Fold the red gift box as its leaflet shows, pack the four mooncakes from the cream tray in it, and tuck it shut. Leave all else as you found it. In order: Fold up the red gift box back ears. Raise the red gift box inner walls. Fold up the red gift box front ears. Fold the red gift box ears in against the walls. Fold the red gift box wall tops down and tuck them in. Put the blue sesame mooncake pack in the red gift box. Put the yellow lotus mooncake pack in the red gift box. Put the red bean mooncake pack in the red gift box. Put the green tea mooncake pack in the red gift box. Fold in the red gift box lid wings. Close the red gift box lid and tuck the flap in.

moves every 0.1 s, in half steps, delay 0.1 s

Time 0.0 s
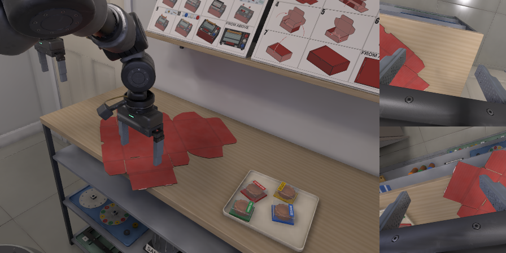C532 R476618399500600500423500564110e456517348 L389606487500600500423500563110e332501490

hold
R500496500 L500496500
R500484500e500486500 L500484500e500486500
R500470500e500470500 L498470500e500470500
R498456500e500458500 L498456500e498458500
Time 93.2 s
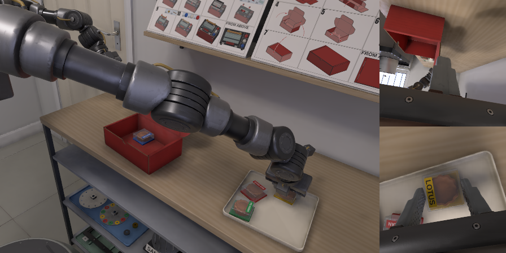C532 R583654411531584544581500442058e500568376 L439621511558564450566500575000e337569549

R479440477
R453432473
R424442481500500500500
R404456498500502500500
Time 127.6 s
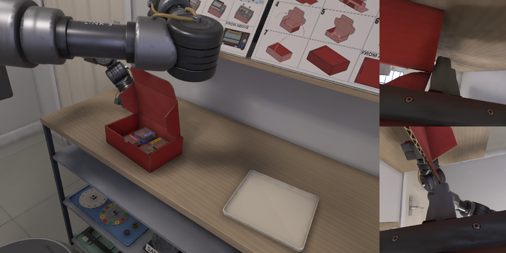C532 R458589477454573550434509426000e504543384 L470645491561558446566500575000e368584524

R469546466
R469550466e499520479
R472556469e498522483
R475556474498500498500e498522483
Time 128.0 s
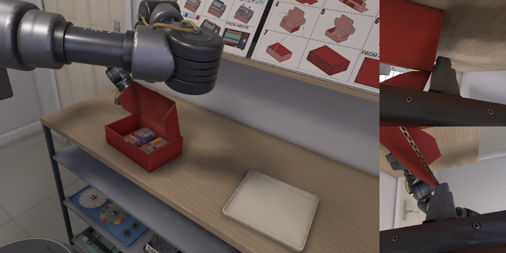C532 R451597470454574550434509426000e504547378 L470645491561558446567500575000e368584524

R481558477503500497500e495528485
R482560479505500495500e494536480
R484562482510500490500
R487564485514500485500
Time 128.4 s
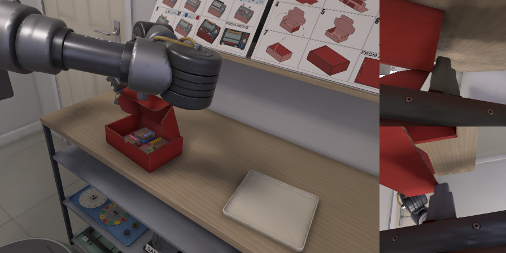C532 R447609466456573552434513426000e503553374 L470646491561558446567500575000e368584524

R487566485516500483500
R489568487519500482500
R491568488521500480500 L498500500
R492568490523500479500 L498500498
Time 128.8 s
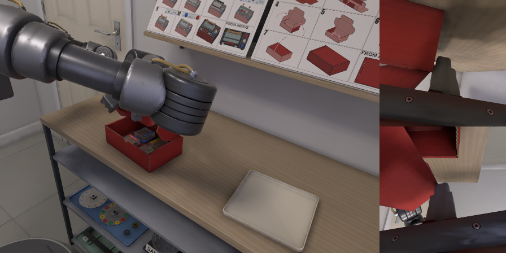C532 R444622463464570561437530429000e501563367 L470645491561558446566500575000e368584524

R497564493516502483500
R499558496504502493500
R500548498490502508500
R498538500477500519500
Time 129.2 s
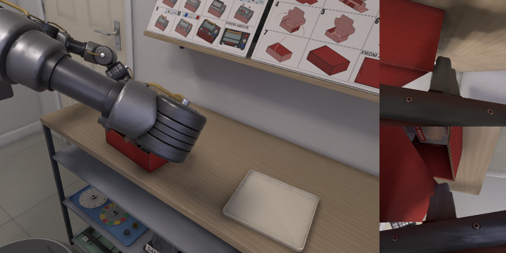C532 R443634461470568567440540431000e496574361 L469645491561558446566500575000e368584524

R500530500469500526500
R503524503469500526500
R503520505479500518500
R501514506492500508500 L499498496
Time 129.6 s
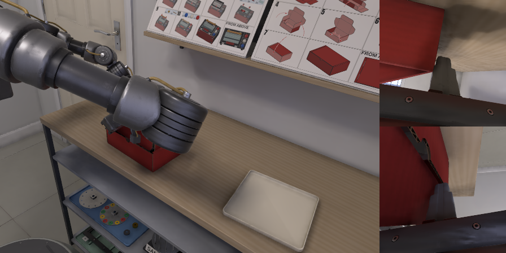C532 R443640461459574553435517426000e497574368 L470645491561558446566500575000e368584524

R501512504 L501474496e495484513
L501446494500500500500
L489430475505500507500
L474442461509500512500
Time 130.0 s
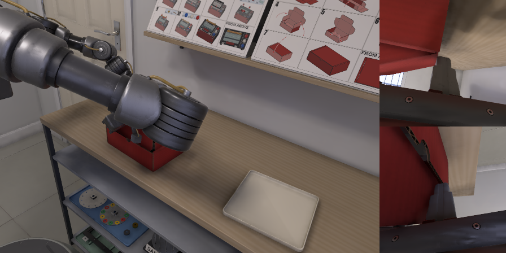C532 R443640461457574553434515426000e497573369 L469638490561558446566500575000e367581527

L468470454508500510500
L469504458
L479522475
R498508500 L490524490
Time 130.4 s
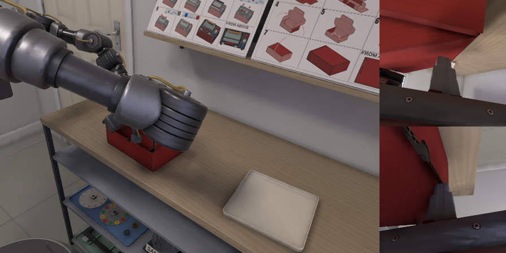C532 R443640461457573553434515426000e497573369 L463634480558564449566500575000e364579531

R492490480 L497520497
R491468457e507470463 L497524497
R519446445e508450438 L497526495502502502500
R543440438e505438425 L497522495
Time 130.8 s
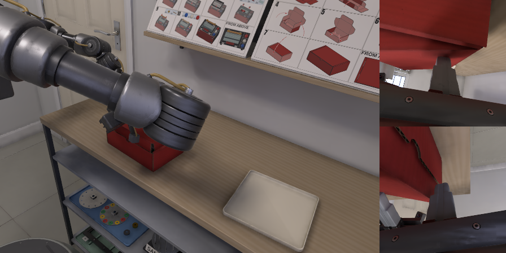C532 R443636455457574552434514426000e498571366 L462637480558564449566500575000e362582530

R552448444 L498522498
R543460456 L500522500
R524478477 L500516502
hold
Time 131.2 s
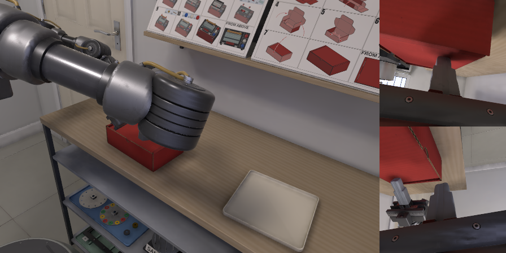C532 R452625444457574552434514426000e498559351 L462639479558563449567500575000e362583529

hold
L500516502
hold
hold
R504502501 L500516502
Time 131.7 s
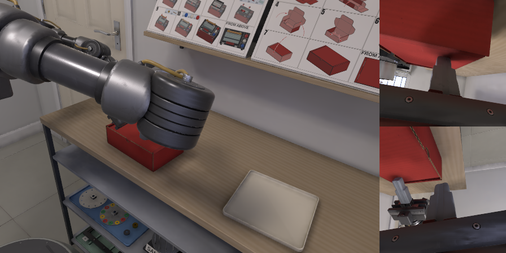C532 R452625444457574552434514426000e498558350 L462639479558563448567500575000e362583529

hold
R503502503
hold
hold
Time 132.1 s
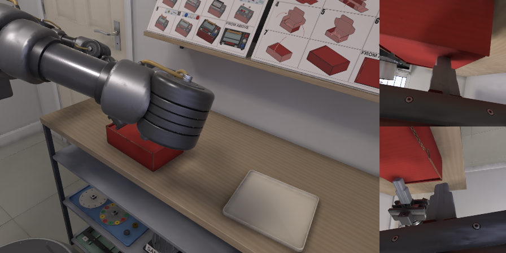C532 R453625444457574552434514426000e498559350 L462639479558563448567500575000e362583529

hold
R527492490500500500540 L498490502
R552482479500500500540 L495462503502500502540
R573474469500500500540 L489432504502500500540e491462529
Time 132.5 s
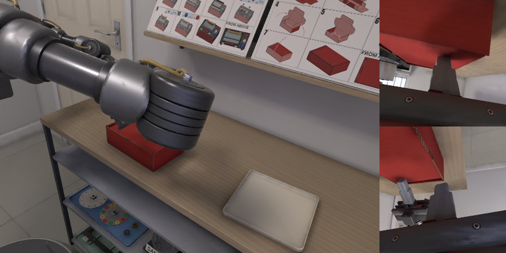C532 R456624443457574552434514426005e498558349 L461638480557564449566500575000e362583529

R578472465500500500540 L472422506502500500540e481458539
R582470465500500500534 L452428512500500500540e463466543
R582470465 L439440515498500500540
R583470468 L432446517
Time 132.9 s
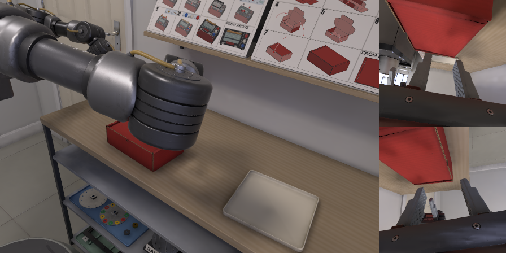C532 R473618436457574552434514426060e496551340 L454623481558564450566500575042e358576537

R579472469 L433454515
R568476471 L444458514
R552482477 L457468509
R527490488 L476482505
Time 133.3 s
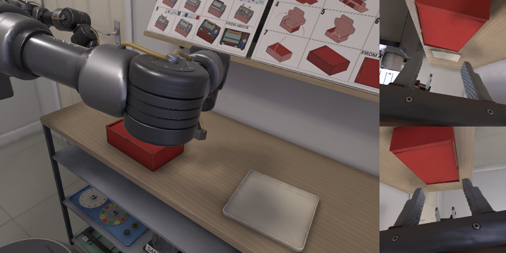C532 R489613430457574552434514426060e494547336 L441613484558564449566500575060e346572545

hold
hold
hold
R500500500
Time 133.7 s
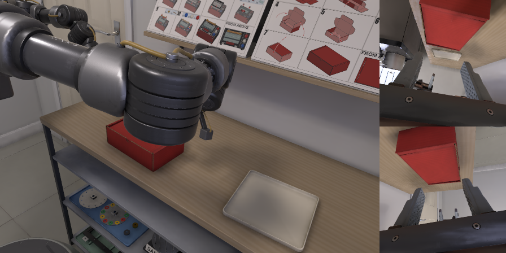C532 R491612429457574552434514426060e494547336 L440612485558564449566500575060e343571546

R500500500
hold
hold
hold
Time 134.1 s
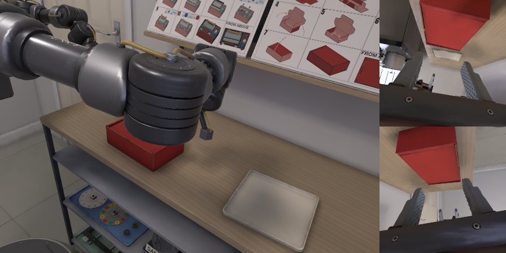C532 R491612429457574552434514426060e494547336 L440612485558564449566500575060e344571546

hold
hold
hold
hold
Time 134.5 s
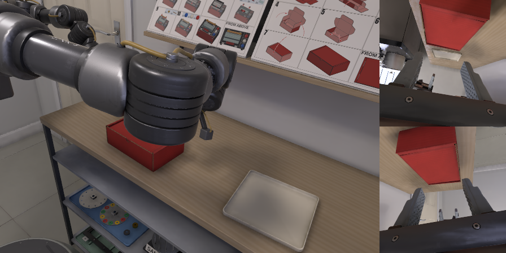C532 R491612429457574552434514426060e494547336 L440612485558564449566500575060e344571546

done
